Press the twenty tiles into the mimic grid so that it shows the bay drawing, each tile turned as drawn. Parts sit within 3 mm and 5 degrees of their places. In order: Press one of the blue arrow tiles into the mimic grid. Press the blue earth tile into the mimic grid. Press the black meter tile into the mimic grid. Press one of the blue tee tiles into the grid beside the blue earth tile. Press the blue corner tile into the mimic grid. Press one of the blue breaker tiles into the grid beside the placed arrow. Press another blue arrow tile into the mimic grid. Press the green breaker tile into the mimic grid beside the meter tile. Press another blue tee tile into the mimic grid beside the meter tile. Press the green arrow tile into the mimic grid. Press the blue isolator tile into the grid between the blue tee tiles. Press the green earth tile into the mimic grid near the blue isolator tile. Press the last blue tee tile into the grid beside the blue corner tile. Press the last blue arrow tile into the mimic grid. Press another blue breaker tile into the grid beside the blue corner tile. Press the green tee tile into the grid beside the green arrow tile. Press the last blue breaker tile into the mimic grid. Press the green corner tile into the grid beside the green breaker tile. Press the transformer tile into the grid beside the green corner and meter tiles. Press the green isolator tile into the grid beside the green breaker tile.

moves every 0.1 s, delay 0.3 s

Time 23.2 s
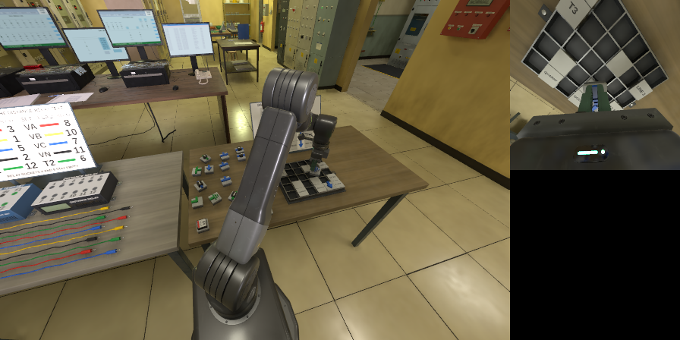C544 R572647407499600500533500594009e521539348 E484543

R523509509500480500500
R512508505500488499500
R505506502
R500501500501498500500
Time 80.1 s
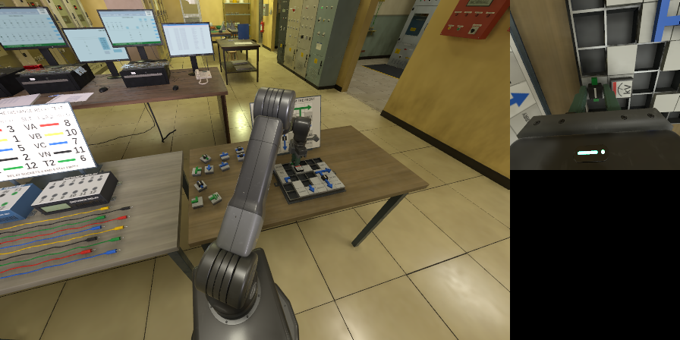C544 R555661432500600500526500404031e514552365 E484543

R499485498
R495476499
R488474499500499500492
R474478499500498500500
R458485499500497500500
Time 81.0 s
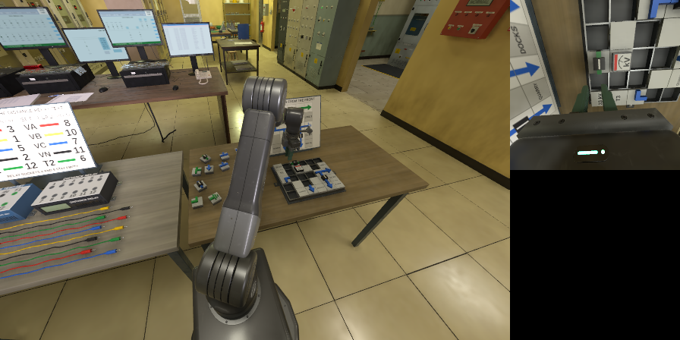C544 R541650431500600500530500405023e507544360 E484543

R429499499500494500500
R429499500500494500500
R429499500500494500500
R429500500500493501500
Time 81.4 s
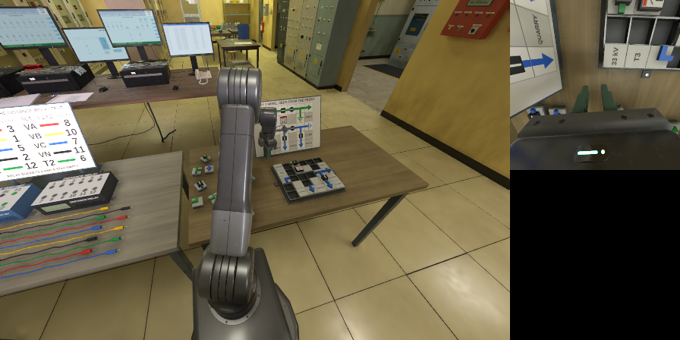C544 R516650431500600500537500407023e492539357 E484543

R431502500500494501500
R435505500500494501500
R447507499500495500500
R462509499500497500500
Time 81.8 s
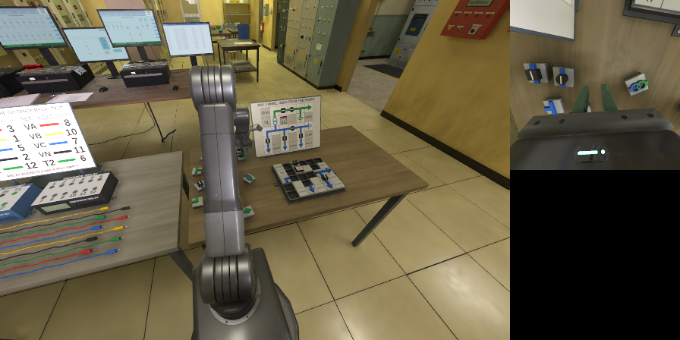C544 R482650431500600500547500412023e477537356 E484543

R479509499501498501500
R491507500
hold
hold
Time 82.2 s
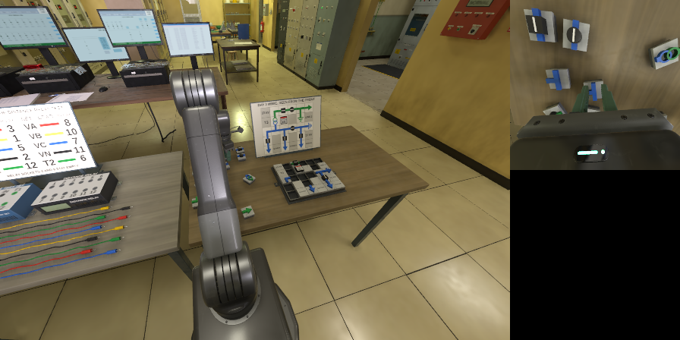C544 R462653431501600500552499415023e466540356 E484543

hold
hold
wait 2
R501500499
hold
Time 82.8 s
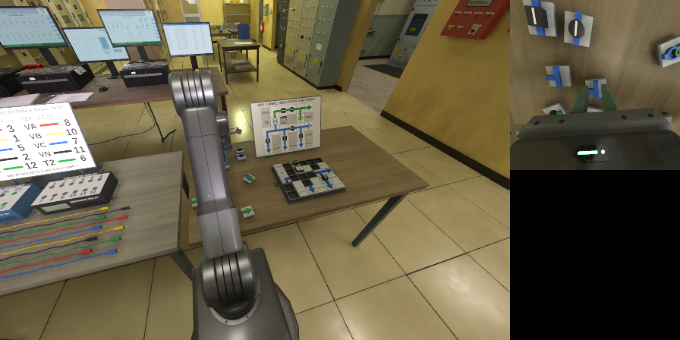C544 R461655431500600501553501415023e465540356 E484543

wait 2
R500504499
R500510498499500500500
R500513498
R500513499
R500510499
R500507499500501500477
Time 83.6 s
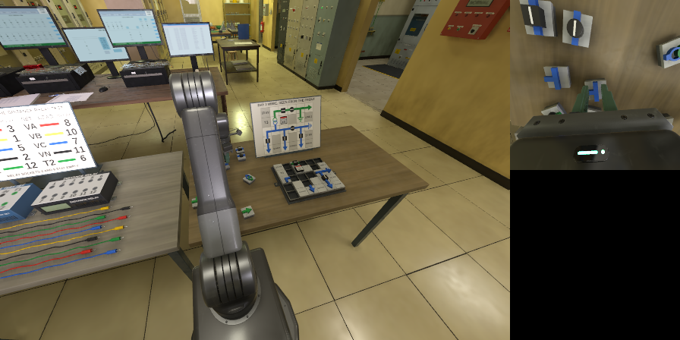C544 R461657431500600500553500415023e464542358 E484543

hold
hold
hold
hold
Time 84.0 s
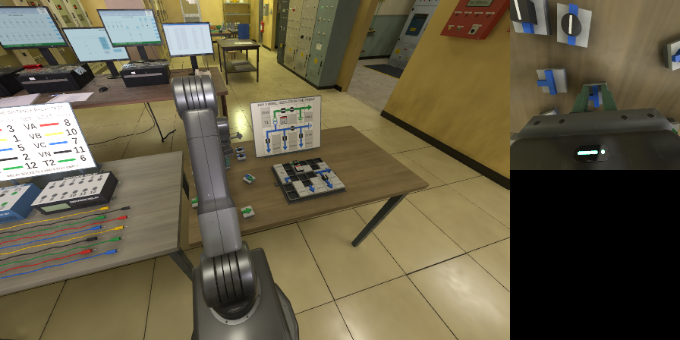C544 R461662431500600499552500415023e464544359 E484543

hold
R500498499
R500492499
R501484499501499500500
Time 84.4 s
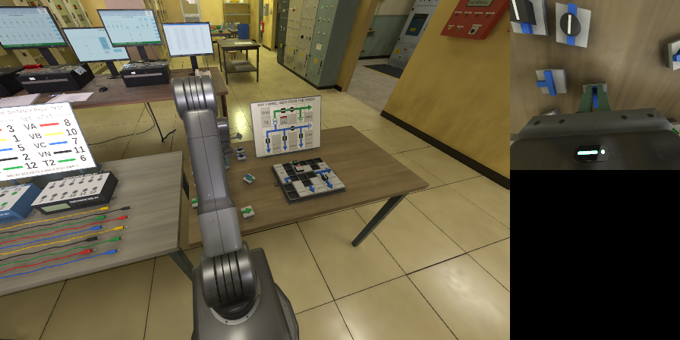C544 R461662431500600499552500415009e464544360 E484543

R504474498501496500500
R510469497500492500500
R520471494499484500500
R530478491499475500500
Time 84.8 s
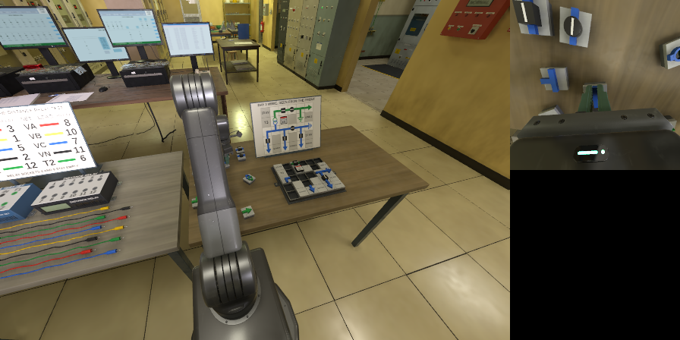C544 R461659431500600500552500415009e464542358 E484543

R540488489500467500500
R546495488500462500500
R548499487500459499500
R548499487500458499500
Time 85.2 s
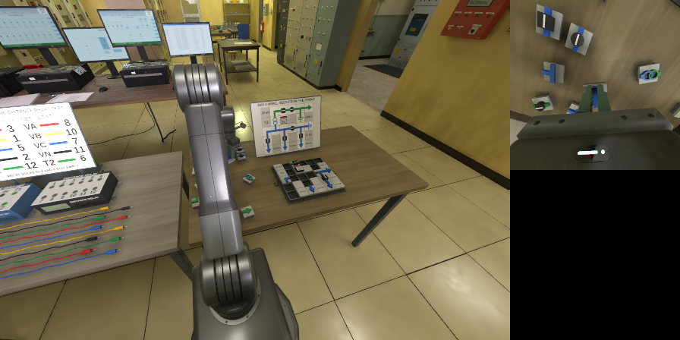C544 R471647428500600500575500434009e469536353 E484543

R549499486500458500500
R549499486499459500500
R548500487499459499500
R548500487500458499500
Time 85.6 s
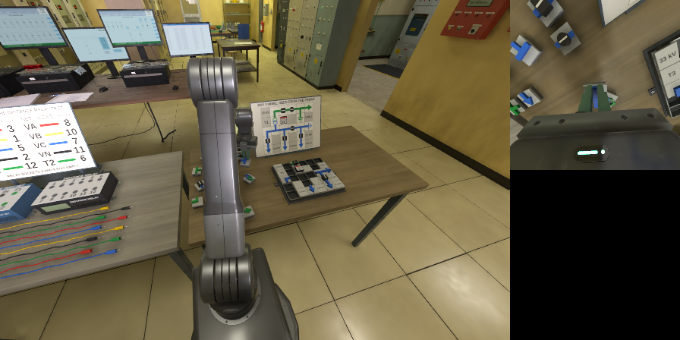C544 R491647423500600500599500488009e479532350 E484543

R548499487500458500500
R548498486500459500500
R548499487500459499500
R548499487500458499500
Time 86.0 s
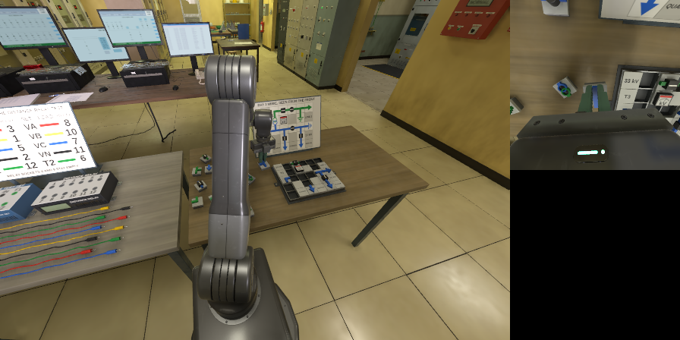C544 R512647418500600500588500547009e489531348 E484543

R548499487500458499500
R547499486500459500500
R546502487500460500500
R543505488500462499500
